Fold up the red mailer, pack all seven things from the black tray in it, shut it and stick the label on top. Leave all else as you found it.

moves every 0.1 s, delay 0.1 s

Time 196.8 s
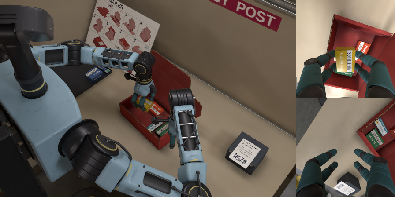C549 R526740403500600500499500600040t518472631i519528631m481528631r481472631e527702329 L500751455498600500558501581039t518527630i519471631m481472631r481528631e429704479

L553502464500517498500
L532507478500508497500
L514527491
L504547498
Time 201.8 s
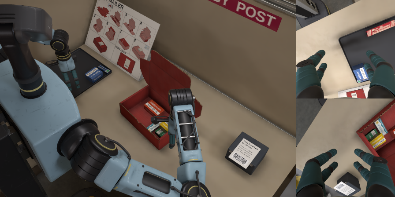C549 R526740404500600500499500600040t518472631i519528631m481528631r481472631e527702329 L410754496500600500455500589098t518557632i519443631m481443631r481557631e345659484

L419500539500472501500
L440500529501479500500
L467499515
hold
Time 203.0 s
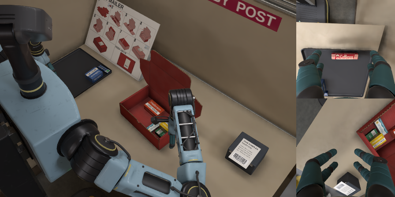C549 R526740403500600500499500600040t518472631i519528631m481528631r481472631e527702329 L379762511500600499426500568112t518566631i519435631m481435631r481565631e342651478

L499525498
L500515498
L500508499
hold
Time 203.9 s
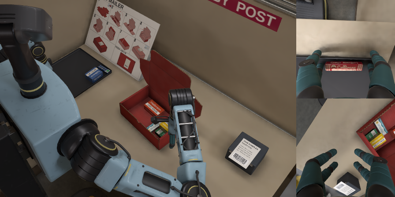C549 R526740404500600500499500600040t518472631i519528631m481528631r481472631e527702329 L379776512500600500426500568112t518565632i519435631m481435631r481565631e344659483

Lt500490499i500511499m500511499r500489499
Lt500491499i500510499m500510499r500490499
Lt500500501i500502501m500504501r500496501
Lt500498501i500507502m500511503r500489503
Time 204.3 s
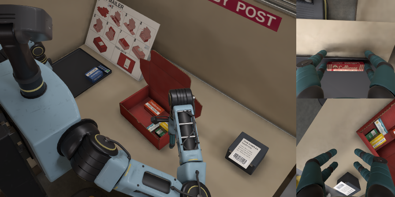C549 R526740404500600500499500600040t518472631i519528631m481528631r481472631e527702329 L379776512500600500426500568086t518551631i519449631m481445630r481555630e344659483

Lt500493501i500514502m500519503r500481503
Lt500490501i500516501m500521502r500478502
Lm500521502
hold
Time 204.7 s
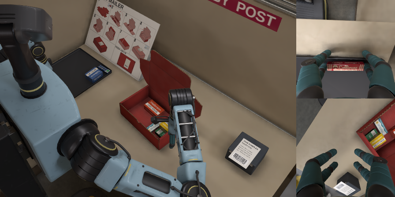C549 R526740404500600500499500600040t518472631i519528631m481528631r481472631e527702329 L379776512500600500426500568068t518545632i519460633m481446631r481554631e344659483

hold
Lt500502500i500499501m500518502r500482502
Lt500505498i500487498m500508499r500492499
Lm500510499r500491499
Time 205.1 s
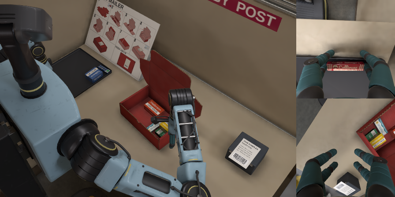C549 R526740404500600500499500600040t518472631i519528631m481528631r481472631e527702329 L379776512500600500426500568061t518542633i519465633m481446632r481554632e344659483

Li500490498m500511499r500489499
Lm500513500r500487500
Lm500514500r500486500
Lm500516501r500485501
Lm500517501r500483501
L500499498m500518501r500482501
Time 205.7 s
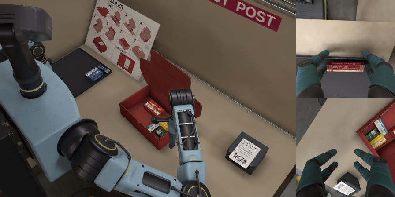C549 R526740404500600500499500600040t518472631i519528631m481528631r481472631e527702329 L379776512500600500426500568077t518546631i519454631m481446629r481554629e344659483

L501499498m500520501r500481501
L501499498m500521501r500479502
Lm500522501r500478502
Lm500524501r500476502
Lm500525501r500475501
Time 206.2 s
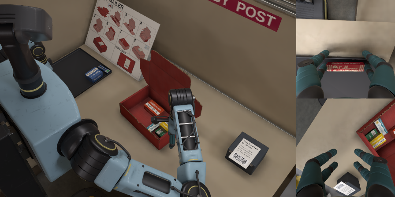C549 R526740404500600500499500600040t518472631i519528631m481528631r481472631e527702329 L379776511500600500426500568077t518546631i519454631m481446629r481554630e344659483

Lm500526501r500474501
L500496499m500528501r500473500
L500487498m500529501r500471500
L503471498m500530500r500470500
L511449495m500531500r500469500
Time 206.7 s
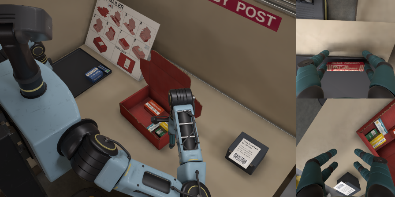C549 R526740404500600500499500600040t518472631i519528631m481528631r481472631e527702329 L379775511500600500426500568077t518546631i519454631m481447630r481554630e344658482

L525439490m500532499r500468499
L546449482500501500500m500534499r500466499
L565469475499502500500m500535499r500465499
L577487472499503500500m500536498r500464498
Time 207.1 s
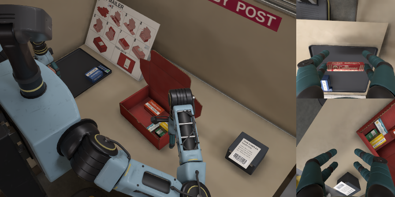C549 R526740403500600500499500600040t518472631i519528631m481528631r481472631e527702329 L387757508500600501426500568077t518547631i519453631m481447630r481553630e342648477

L583496471m500537498r500463498
L584499470500502499500m500538498r500462498
L584499469500502499500m500539497r500460497
L584499469500503499500m500540497r500459497e552589525
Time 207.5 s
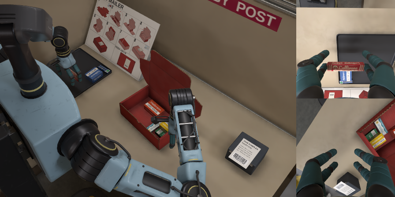C549 R526740404500600500499500600040t518472631i519528631m481528631r481472631e527702329 L415754498499600500428500570077t518547631i519453631m481447630r481553630e348666487

L584499469m500542496r500458496e567582518
L585499469501503499500m500543496r500457496e579570510
L584499468501503499500m500544495r500456495e585556502
L584499468501503499500m500545495r500455495
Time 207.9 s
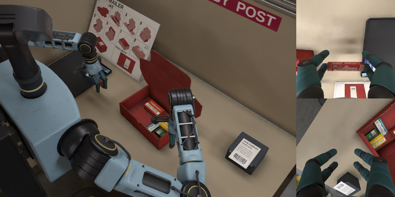C549 R526740404500600500499500600040t518472631i519528631m481528631r481472631e527702329 L441754489499600499430500571077t518547631i519453631m481447630r481553630e369696494

L583499468501503499500m500546494r500454494
L583500468500503499500m500547494r500453494
L583500468500503499500
L583500469m500548494r500452494
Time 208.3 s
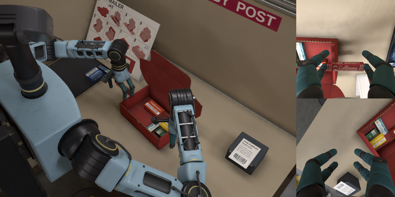C549 R526740404500600500499500600040t518472631i519528631m481528631r481472631e527702329 L475753477499600499433499574077t518547631i519453631m481447630r481553630e401708490

L574501472501502498500
L553503480
L530511488
L511530496m500548493
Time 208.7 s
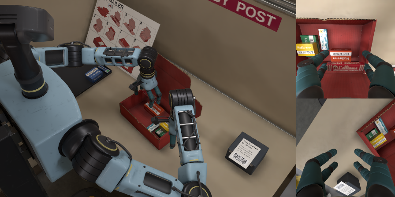C549 R527740403500600500499500600040t518472631i519528631m481528631r481472631e527702329 L502754466498600500434499576077t518547631i519453631m481447630r481553630e427706479

L502542499
L498539501
L498527501
L498516501
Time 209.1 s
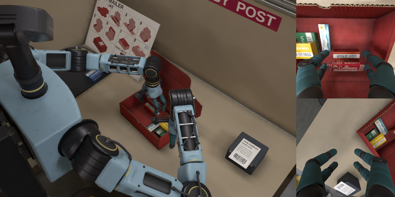C549 R526740403500600500499500600040t518472631i519528631m481528631r481472631e527702329 L505765465499600500435499576077t518547631i519453631m481447630r481553630e430709475

L498508501t500511500i500489500m500539500r500461500
Lt500514500i500486500m500535503r500464503
Lm500534503r500466503
Lm500533503r500467503
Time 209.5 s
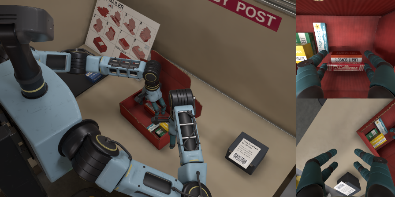C549 R526740403500600500499500600040t518472631i519528631m481528631r481472631e527702329 L505769465500600500435500576093t518555631i519446632m481447632r481553632e429710474

Lm500532502r500469502
Lm500530502r500470502
Lm500529501r500471501
Lm500528501r500473501
Lm500526501r500474501
Lm500525501r500475501
Lm500524501r500477501
Lm500522501r500478501
Lt500502500i500497500m500518502r500482502
Lm500517502r500484502
Lt500502500i500498500m500515502r500486502
Lm500513502r500487502
Lm500512502r500489501
Lm500510502r500491501
Lm500508502r500492501
Lm500507501r500494501
Lm500506501r500496501
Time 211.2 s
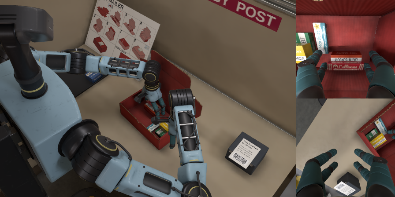C549 R526740403500600500499500600040t518472631i519528631m481528631r481472631e527702329 L505769465500600500435500576110t518563631i519437631m481445633r481554633e429710475

Lm500504501r500497501
Lt500502500i500498500m500500501r500502501
Lm500498501r500503501
Lm500497500r500505500
Lm500496499r500506499
Lm500493498r500506498
Lm500493498r500505498
Lm500495498
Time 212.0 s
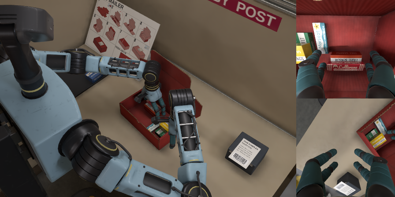C549 R526740403500600500499500600040t518472631i519528631m481528631r481472631e527702329 L505769465500600500435500576112t518565631i519435631m481440633r481562633e429710475

Lr500502499
hold
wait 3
L498500501
hold
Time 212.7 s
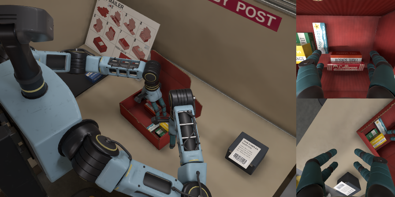C549 R526740403500600500499500600040t518472631i519528631m481528631r481472631e527702329 L505769465500600500435500576112t518565631i519435631m481435631r481565631e429710475

hold
hold
L498489500
L498477500
L499465500
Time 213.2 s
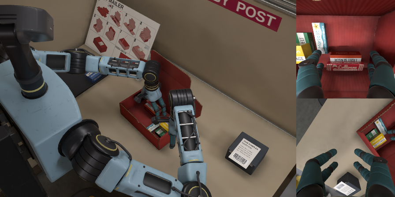C549 R526740403500600500499500600040t518472631i519528631m481528631r481472631e527702329 L505769465500600500435500576112t518565631i519435631m481435631r481565631e429710475

L497460502t500498500i500501500m500501500r500499500
L483462513t500495502i500506502m500507502r500494502
L465469527500499501500t500495500i500504500m500504500r500496500
L447482542500498501500t500496500i500504500m500504500e452496532
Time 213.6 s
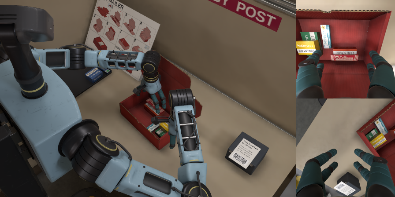C549 R526740403500600500499500600040t518472631i519528631m481528631r481472631e527702329 L503756467501600500435500576111t518563631i519436632m481437631r481564632e427707479

L435494551499497501500i500507499m500502499r500493499e438496532
L429501555499497501500t500496499i500503499m500503499r500498499
L427503557500497501500i500508499m500509499r500492499
L428504557500497501500t500496500i500504500m500504500r500497500
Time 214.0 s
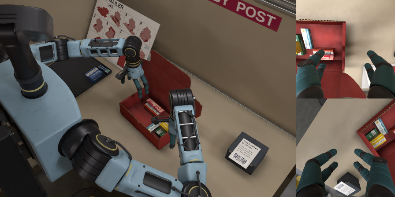C549 R526740403500600500499500600040t518472631i519528631m481528631r481472631e527702329 L483752483501600500432501574099t518558631i519443631m481441631r481557632e407706490

L428504557t500494500i500510500m500509500r500491500
L428503556500497501500t500494500i500505500m500505500r500496500
L428503556500497501500t500490500i500510500m500510500r500491500
L428503556500497501500t500497500i500503500m500504500r500497500
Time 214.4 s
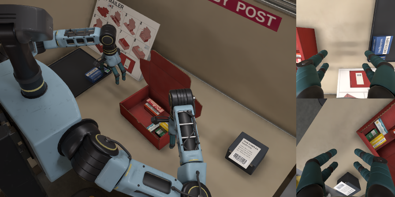C549 R526740403500600500499500600040t518472631i519528631m481528631r481472631e527702329 L461753501501600500431501572087t518553631i519450631m481448631r481552631e382700495

L433502553500497501500t500493500i500511500m500511500r500489500
L453500536i500504500m500504500r500496500
L477500517m500503500r500496500
Lt500495500i500506500m500506500r500495500
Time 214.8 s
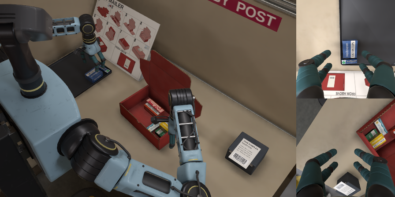C549 R526740404500600500499500600040t518472631i519528631m481528631r481472631e527702329 L435754522500600499428501569069t518544631i519459631m481458631r481543632e365690494

Lt500499500i500499500m500499500r500499500
Lm500499500
hold
L499499499
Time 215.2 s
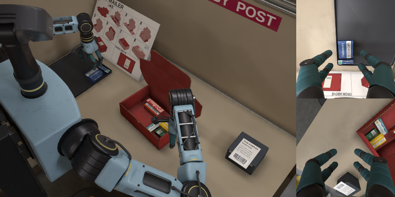C549 R526740404500600500499500600040t518472631i519528631m481528631r481472631e527702329 L434754524500600499428500569065t518541631i519460631m481459631r481541632e364690494

hold
L500499498
L500499498
hold
hold
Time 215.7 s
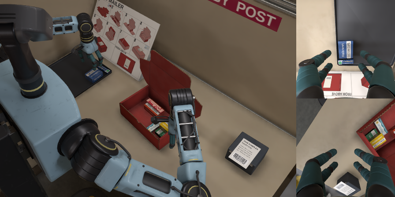C549 R526740404500600500499500600040t518472631i519528631m481528631r481472631e527702329 L434754523500600500428500569067t518542631i519458631m481458631r481541631e364690494

L499516499t500503500i500497500m500497500r500504500
L499532498
L499541498t500503500
L499539498
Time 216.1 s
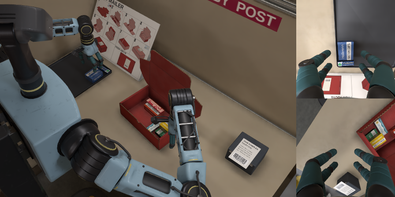C549 R526740404500600500499500600040t518472631i519528631m481528631r481472631e527702329 L434759523500600499428500569071t518544631i519457631m481457631r481544632e365691494

L499531499
L499523498
L499514499
L500508499
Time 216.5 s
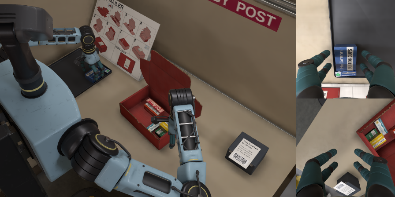C549 R526740404500600500499500600040t518472631i519528631m481528631r481472631e527702329 L434771523499600499428500569073t518545631i519456631m481456631r481545632e367696493

hold
hold
hold
Lt500488500i500511500m500511500r500489500
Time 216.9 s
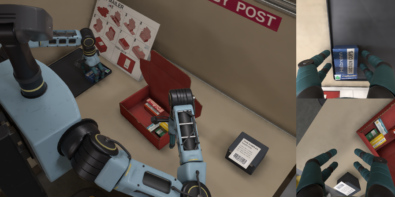C549 R526740404500600500499500600040t518472631i519528631m481528631r481472631e527702329 L434773523500600499428500569073t518545631i519456631m481456631r481545632e367697492

hold
Lt500488500i500511500m500511500r500489500
Lt500495500i500505500m500505500r500495500
Lt501500500i500500499m500505500r500495500
